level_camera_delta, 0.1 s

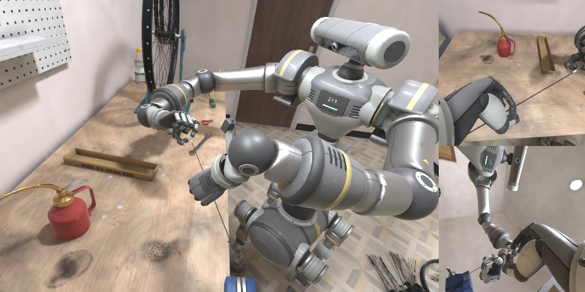R -35 323 516, 41 29 -86, 62 -78 4, 4, tips 14 27 91, 15 52 92, 5 36 62, -8 33 56, -18 33 50. L 23 367 398, 20 75 64, 86 -44 25, 0, tips 14 -33 90, 16 -43 91, 6 -37 57, -8 -34 51, -18 -34 47. Camera 1413, 7 54 84, 99 -13 0

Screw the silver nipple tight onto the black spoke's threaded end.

R502500500480485546500t500500500i500499500m500500500r500500500l500501499 L500500500501500499500t500498499i500503498m500500500r500500500l500500500
